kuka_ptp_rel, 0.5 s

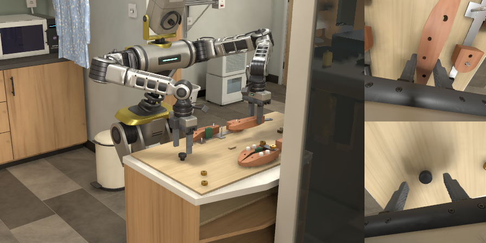R joints 102 43 -110 91 -81 78 -41, 491 -225 60, 0 0 -100, 100 -6 0, 70. L joints 108 30 -113 88 -74 77 -37, 491 139 87, 0 0 -100, -100 1 0, 32. Torso joints 376. Base. Camera 1745 -1204 712, -74 58 -33, 61 79 1

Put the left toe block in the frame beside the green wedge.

R: PTP_REL {A1 0.08, A2 -0.05, A3 0.03, A4 -0.01, A5 0.05, A6 0.10, A7 0.03}
L: PTP_REL {A1 -0.84, A2 -15.92, A3 2.85, A4 -3.78, A5 2.12, A6 -0.87, A7 13.77}
L: GRIP(0.0)
